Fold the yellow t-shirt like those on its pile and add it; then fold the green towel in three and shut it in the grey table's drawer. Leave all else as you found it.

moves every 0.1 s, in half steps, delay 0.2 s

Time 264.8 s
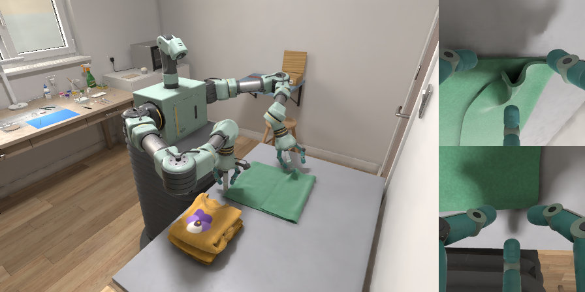C530 R502664457500600500412500453035t500475647i521513647m478513647e468606396 L578665489538588473591470530073t500545647i539478646m462477646e572595571

L495494502
hold
hold
L475496507504496506500t500497500i498501500m502501500
L451498514508492512500t500495499i494503499m506504499
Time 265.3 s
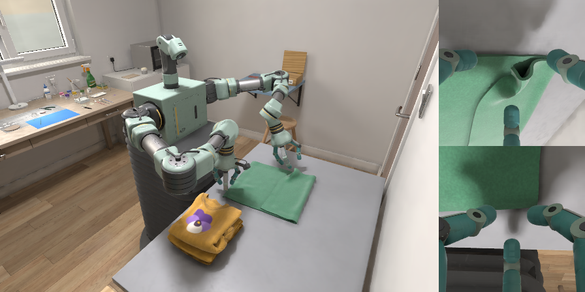C530 R502664457500600500412500453035t500475647i521513647m478513647e468606396 L574662492538588473590470530073t500545647i539478646m462477646e571594573

L433498520510490517500t500497500i497502500m502502500
L428500522511490520500t500495499i495503499m505503499e501490481
L430500523510490522500t500487497i485509496m515508496
L430500523512490522500t500495500i496502500m504502500
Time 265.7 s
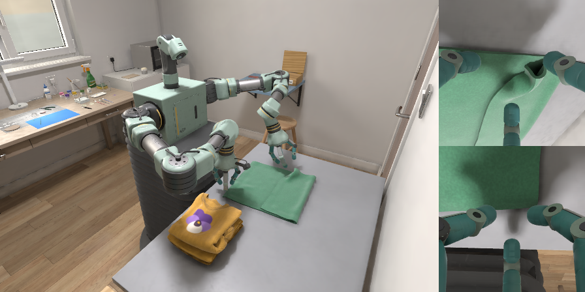C530 R502664457500600500412500453035t500475647i521513647m478513647e468606396 L568663494534591477591474532065t500541646i535480646m465480646e571593571

L430500523512488522500t500497501i498501501m501501501
L428500522513488521500t500498501i498501501m501501501
L430500523511490520500t500498500i499501501m501501501
L431500521511490520500t500496499i495503499m505503499
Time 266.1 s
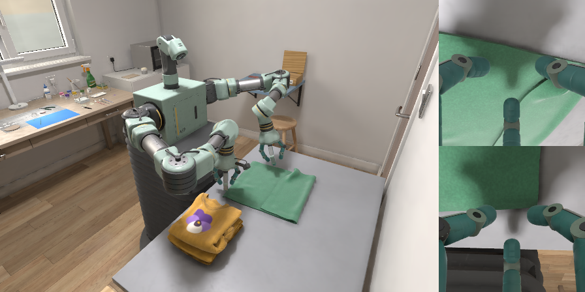C530 R502664457500600500412500453035t500475647i521513647m478513647e468606396 L556663498524596485592483536050t500534646i528484645m472483645e572592568

L430500523512490522500t500488496i486508495m515508495
L430500523512490522500t500497501i497502501m503502501
L430500523513490521500t500499502i499500502m500500502
L433502520511490520500t500504502i503498502m497498502e503512482
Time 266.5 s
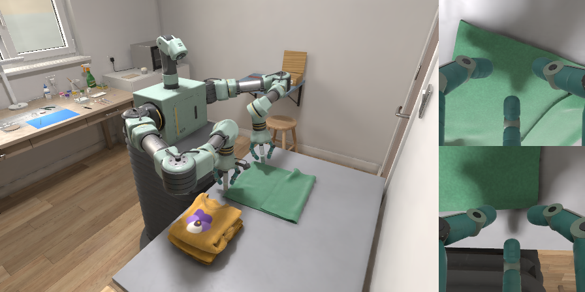C530 R502664457500600500412500453035t500475647i521513647m478513647e468606396 L544664501513599493591491541037t500528645i522487644m478487644e572594565

L453500515507492514500t500495499i493504498m507504498
Lt500498500i500500501m500500501
L492498503t500496499i497502499m503502499
Lt500501501i504498502m497498502
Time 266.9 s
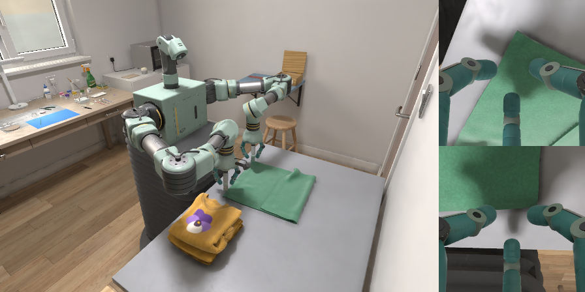C530 R502664457500600500412500453035t500475647i521513647m478513647e468606396 L533664505501600500589499546033t500526646i520488646m480488645e572596562

hold
L501498498500502500500i503498501m497498501
L519498486499512502500m498499500
L539498473497522501500t500501500i501499500
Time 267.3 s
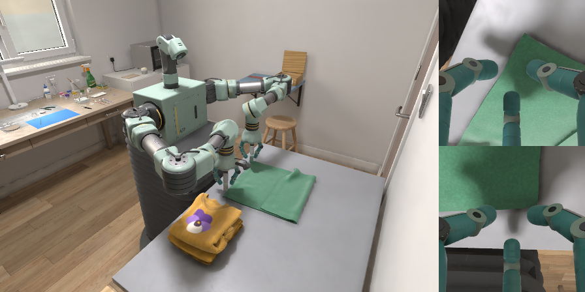C530 R502664457500600500412500453035t500475647i521513647m478513647e468606396 L532664505500600500588500547032t500525647i521488647m479488647e572596562

L557496463495530502500
L562496461495534502500i501500500m499500500
L562496461495534502500i501500500
L562496461495536502500t500501500
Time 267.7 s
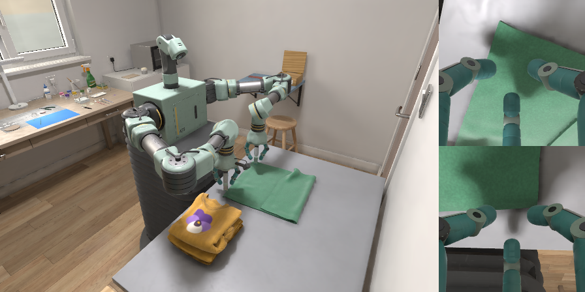C530 R502664457500600500412500453035t500475647i521513647m478513647e468606396 L539664501499600499594502535035t500526647i522487647m478487647e572595563

L560496460495534502500m499499500
L560496460493534501500t500501500i501499500
L560496460493534501500
L562496461493534501500t500501500
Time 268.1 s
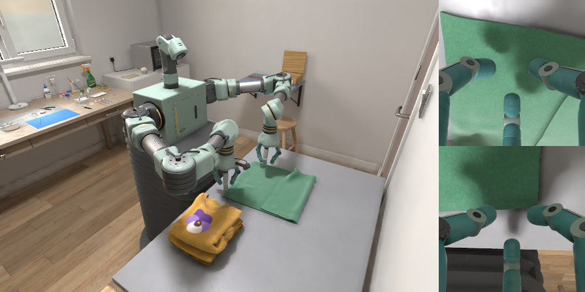C530 R502664457500600500412500453035t500475647i521513647m478513647e468606396 L550664494496600496599504515037t500527647i523487647m477487647e572594563

L563496459495536502500m499500500
L563496459495534502500t500501500i501500500
L561496458495534502500
L562496461495534502500t500501500m499499500
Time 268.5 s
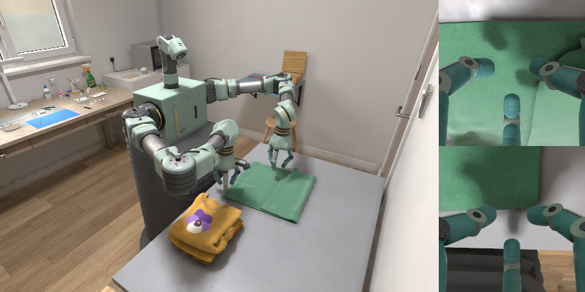C530 R502664457500600500412500453035t500475647i521513647m478513647e468606396 L561664487494600494600506495039t500528647i524486647m476486647e572594561

L560496460495536502500i501499500
L562496461495536502500
L560496460493534501500
L557496463493532501500
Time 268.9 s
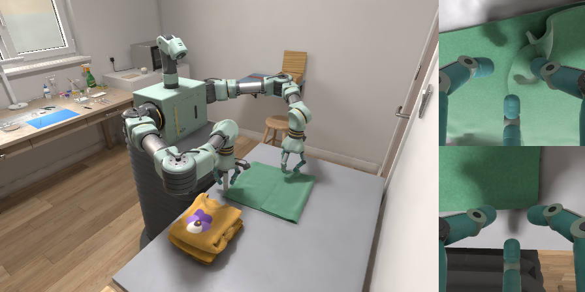C530 R502664457500600500412500453035t500475647i521513647m478513647e468606396 L570663481491599493597507477040t500528647i524486647m475486647e572594555

L539496473495522502500
hold
hold
hold
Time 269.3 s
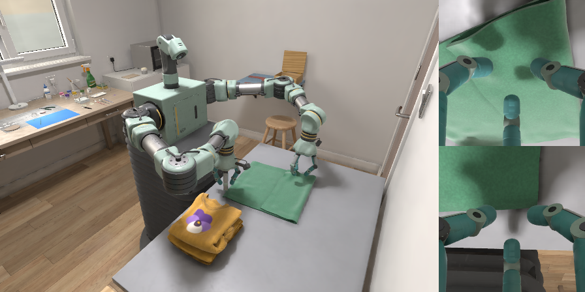C530 R502664457500600500412500453035t500475647i521513647m478513647e468606396 L581663474487599491590508458041t500529647i525485647m475486647e571594548

hold
L461498525502488496500
L424498551503476497500t500499500i499501500m501500500
L396498571506464496500
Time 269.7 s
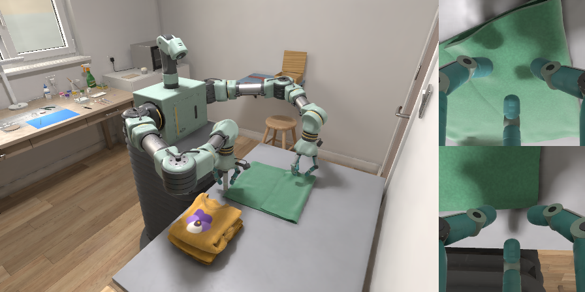C530 R502664457500600500412500453035t500475647i521513647m478513647e468606396 L581663474487599491590508458041t500529647i525485647m475486647e571594547

L393498574506462496500i498501499m502501499
L397500570506460496500i499500500m500501500
L404502564507460499500t500499500i498501500m501501500e500498541
L410502560507460499500i500501500
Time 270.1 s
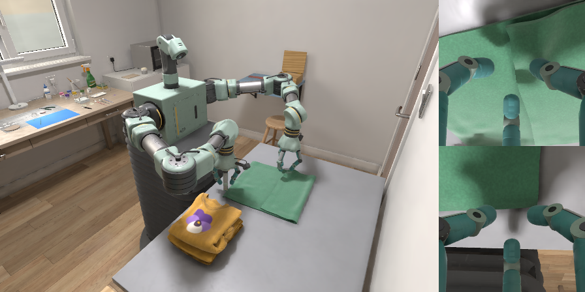C530 R502664457500600500412500453035t500475647i521513647m478513647e468606396 L567663483491599492596506473039t500528647i524486647m476486647e572594558

L416502556507462499500i499501500
L422500552507462499500
L428502548505462498500t500499500i498501500m501501500
L435504542506460496500i499500500m501500500
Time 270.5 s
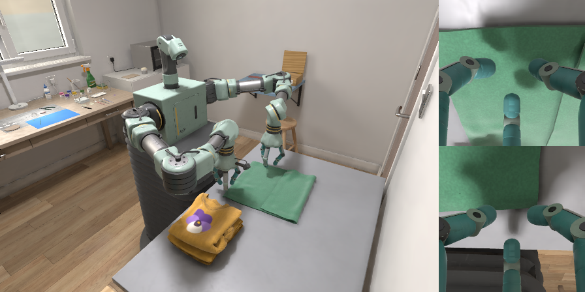C530 R502664457500600500412500453035t500475647i521513647m478513647e468606396 L550664495495600494600505499037t500527647i523487647m477487647e572593565

L441504536506460496500i499500500
L451504529508460497500
L459504526507462499500t500499500m501501500
R497504501 L467506521507462499500
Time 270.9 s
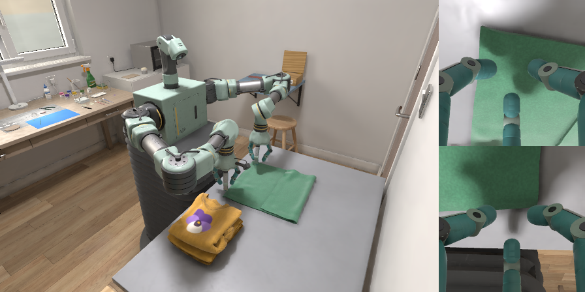C530 R502664457500600500412500453035t500475647i521513647m478513647e468606396 L539665502498600496597503523035t500526647i522487647m478487647e572595566

R499510502 L476508516505464498500
R498522504 L483512510503474497500
R500530504 L489518506
R500536506 L492526503
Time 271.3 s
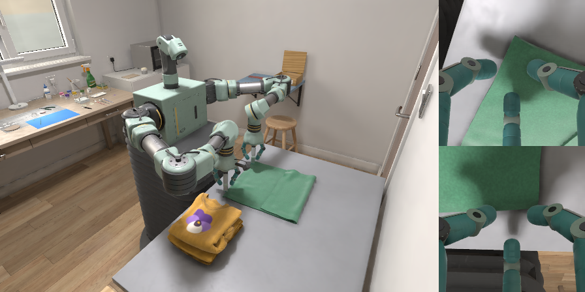C530 R502665457500600500412500453035t500475647i521513647m478513647e468606396 L534667506500600500590500544034t500525647i521487647m479488646e572597564

R500536506 L494530504
R498528504 L495528502
R498520504 L495522502
R497512501i501500500
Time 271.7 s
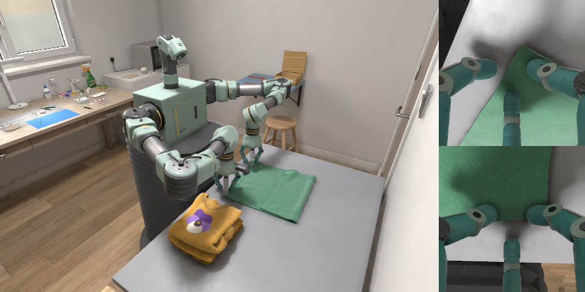C530 R503672458500600500412500453035t500475647i521513647m478513647e469610396 L533671506500600500588499547034t500525647i521487647m479488646e572600563

R497510501 L497506503
Lm500499501
R497508501 Lm500498501
Ri501499501
Rt500498501
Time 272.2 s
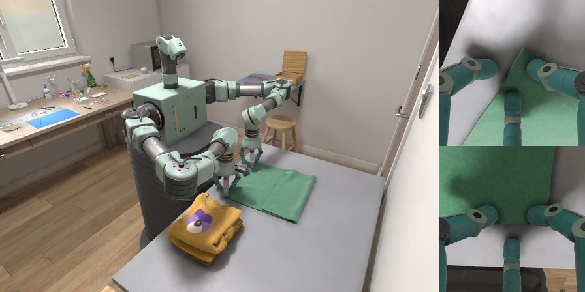C530 R503673458501600500411501454034t500476646i521513646m478513647e469612396 L533673506501600500588499547033t500525646i521487647m478488646e572602562

L497506501
hold
R498508504i502498501 L496506498m499498501
R500510506t500502501i498497501m503498500 L495508496t500497500i498501500m502500501e500502489
R501510509t500505498i493495497m509495496 L493508495t500494498i492505497m507503498e501502487
R502510510t500513495i483490492m518490491 L492508494t500487495i483510492m516508493e499502487
R501510509t500520490i475485484m526485484 L492508494t500480490i475515484m524513485
R499508508t500519490i477486485m523487485 L493506495t500480490i476514483m524514483
